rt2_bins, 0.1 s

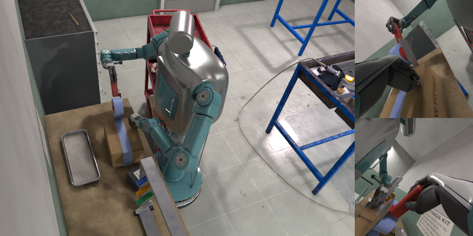R 322 -274 288, 16 82 -54, 16 52 84, 17, tips 16 28 125, 25 59 125, 5 61 125. L 294 -37 143, 7 -27 -96, -28 92 -28, 4, tips 16 -37 125, 22 -56 125, 4 -56 125. Base. Camera 775 1049 1526, -39 -55 -73, -87 47 11

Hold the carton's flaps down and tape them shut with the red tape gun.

0 128 128 129 121 129 129 250 128 128 128 128 128 128 128 128 128 128 128 128 128 128 128 241 128 128 128 128 128 128 128 128 128 128 128 128
